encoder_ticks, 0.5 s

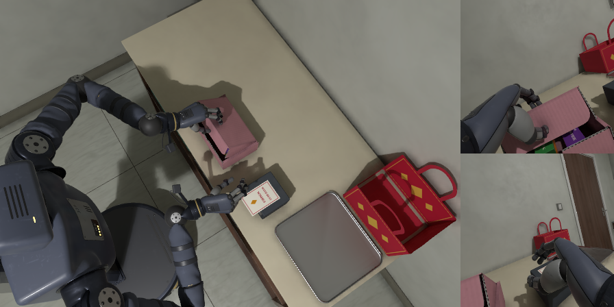R joints 30 30 -64 121 -46 -82 127, 548 -82 923, 85 35 -39, 52 -70 49, 31, tips 15 24 125, 24 70 125, 7 69 125, -10 40 66, -21 39 60. L joints 46 48 -58 123 4 -61 77, 583 131 926, 53 -24 -81, -84 -2 -54, 40, tips 16 -17 124, 24 -70 125, 6 -73 124, -10 -41 62, -21 -40 57. Torso joints 626. Base. Camera 386 -314 2054, 16 27 -95, 86 -50 0
2390,2385,1316,3427,1529,1120,3490,31,15,24,125,24,70,125,7,69,125,-10,40,66,-21,39,60,2572,2591,1383,3445,2092,1357,2929,40,16,-17,124,24,-70,125,6,-73,124,-10,-41,62,-21,-40,57,626,0,0,2048

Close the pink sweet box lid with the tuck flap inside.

2391,2385,1316,3425,1530,1121,3490,30,15,23,125,24,70,126,6,69,125,-10,40,66,-21,39,59,2415,2580,1394,3430,1750,1453,3054,24,16,-23,123,23,-66,125,6,-71,124,-10,-41,62,-21,-39,57,626,0,0,2048
